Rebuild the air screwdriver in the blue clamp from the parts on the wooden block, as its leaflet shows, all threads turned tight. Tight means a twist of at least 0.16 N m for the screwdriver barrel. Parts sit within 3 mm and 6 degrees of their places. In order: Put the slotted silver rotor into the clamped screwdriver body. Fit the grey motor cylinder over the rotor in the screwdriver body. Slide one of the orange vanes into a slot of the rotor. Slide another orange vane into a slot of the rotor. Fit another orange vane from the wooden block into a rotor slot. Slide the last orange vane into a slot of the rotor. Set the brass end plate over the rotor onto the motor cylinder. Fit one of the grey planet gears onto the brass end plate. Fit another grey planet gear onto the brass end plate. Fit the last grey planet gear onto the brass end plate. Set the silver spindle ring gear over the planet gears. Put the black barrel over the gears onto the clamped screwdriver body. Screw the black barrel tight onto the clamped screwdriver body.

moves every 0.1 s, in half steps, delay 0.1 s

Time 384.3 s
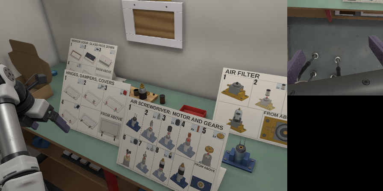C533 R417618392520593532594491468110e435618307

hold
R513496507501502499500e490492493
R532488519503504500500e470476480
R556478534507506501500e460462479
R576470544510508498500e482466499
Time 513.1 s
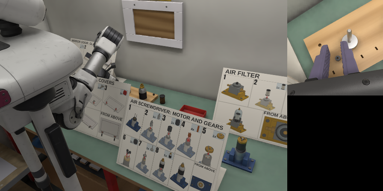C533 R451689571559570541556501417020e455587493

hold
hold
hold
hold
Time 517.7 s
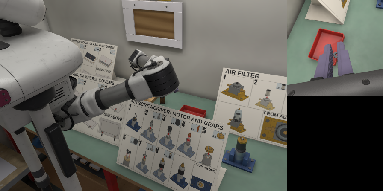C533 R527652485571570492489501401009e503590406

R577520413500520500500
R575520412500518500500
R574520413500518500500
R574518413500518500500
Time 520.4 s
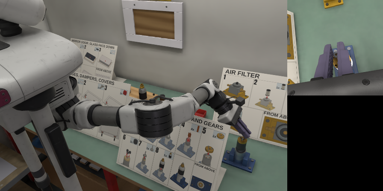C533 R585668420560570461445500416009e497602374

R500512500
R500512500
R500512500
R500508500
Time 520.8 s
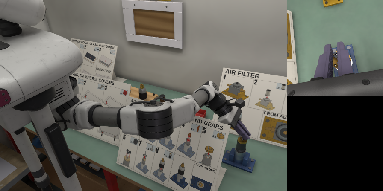C533 R585670420560570461445500416009e497604374

R500500500
hold
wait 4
R500500500500500500510
R500500500501500499506
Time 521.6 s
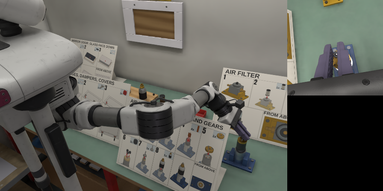C533 R585670420560570461445500416009e497604374

hold
hold
hold
hold
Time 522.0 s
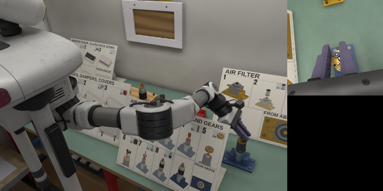C533 R585670420561569461445501416015e497604374

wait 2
R496476504499498501505
R486454515
R463456539500496500500
R440478567501494501500
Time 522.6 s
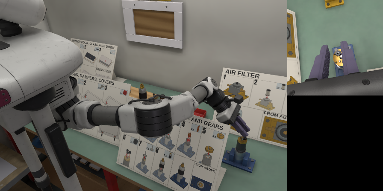C533 R583664422561570462446501416020e496601374

R426492581501492501500
R422498586500492500500
R420500584500492500500
R422500586500492503500
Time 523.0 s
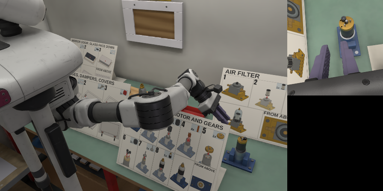C533 R568663439563570466452501413020e497598378

R423500584500492503500
R423500584500492500500
R423500584500492500500
R422500586499492501500e522496567
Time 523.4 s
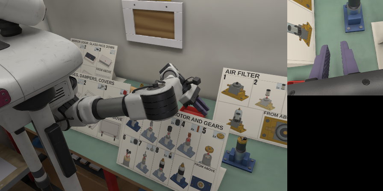C533 R551663457565570470457501410020e501598387

R422500586500492503500e519496573
R422500586501492501500
R423500584500492500500
R422500583500494500500
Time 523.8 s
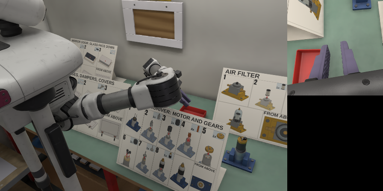C533 R535662475566571474462501407020e505597401

R422500583499494501500e505490593
R423500584500492503500e494476599
R423498584501492501500e491486599
R422498586501492501500e491502596
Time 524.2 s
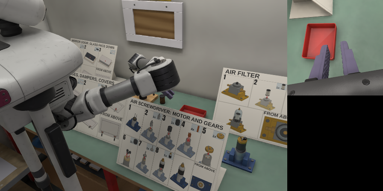C533 R518662493567571477467501406020e506596421

R422500586500492500500e486506599
R422502586500492500500e472484603
R422502583500492500500e465484601
R423500584500492500500e464498596
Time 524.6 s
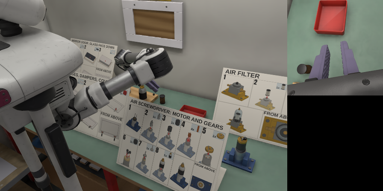C533 R502662510568571481473501404020e503595442

R423502584500492503500
R422506586500492503500
R423516584501492501500e444498591
R426530578500490500500e440500587
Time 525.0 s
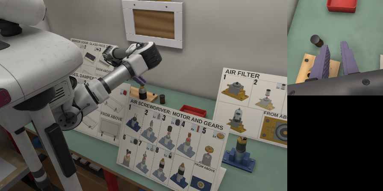C533 R485663528568572485478500402020e494596462

R438554565500490500500
R452582554501492501500
R463598542501492501500
R467596535501492501500
